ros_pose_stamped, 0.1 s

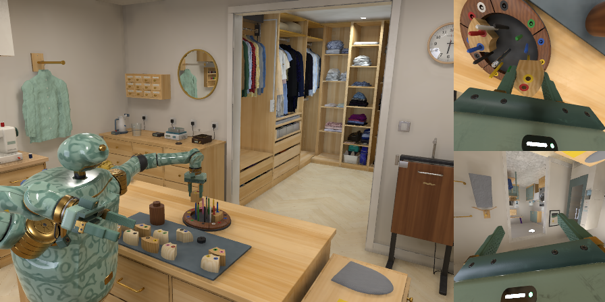R 401 -354 1296, 96 6 -29, -12 97 -21, 110. L 308 672 998, 0 -1 -100, -99 13 0, 48. Base. Camera 768 -1069 1671, -16 96 -23, 99 17 1
right_pose: {position: {x: 0.4005, y: -0.3537, z: 1.2963}, orientation: {x: -0.113, y: 0.795, z: -0.049, w: 0.594}}
right_gripper: {position: 0.1100}
left_pose: {position: {x: 0.3084, y: 0.6725, z: 0.9982}, orientation: {x: 0.658, y: -0.753, z: 0.002, w: 0.002}}
left_gripper: {position: 0.0485}
base: {forward: 0.0000, left: 0.0000, turn_left: 0.000}

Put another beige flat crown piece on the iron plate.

right_pose: {position: {x: 0.4005, y: -0.3538, z: 1.2963}, orientation: {x: -0.113, y: 0.795, z: -0.049, w: 0.594}}
left_pose: {position: {x: 0.3087, y: 0.6726, z: 0.9944}, orientation: {x: 0.658, y: -0.753, z: 0.003, w: 0.002}}
left_gripper: {position: 0.0375}
